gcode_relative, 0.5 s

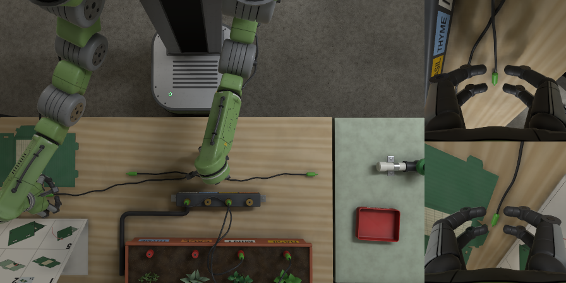R 576 -438 38, 0 0 -100, 92 39 0, 26, tips 18 -21 131, 18 21 130, -18 21 131, -18 -21 131. L 467 111 37, 0 1 -100, -90 -43 0, 27, tips 19 21 131, 18 -21 131, -18 -21 131, -18 21 131. Base. Camera 420 132 1183, -2 -2 -100, 0 100 -2

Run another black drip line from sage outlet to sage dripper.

T1 G91 G1 X2.7 Y0.8 Z-1.8 A-0.1 B-0.2 C-8.9 S26.0
T2 G91 G1 X0.0 Y0.0 Z0.0 A0.0 B0.0 C0.0 S26.6
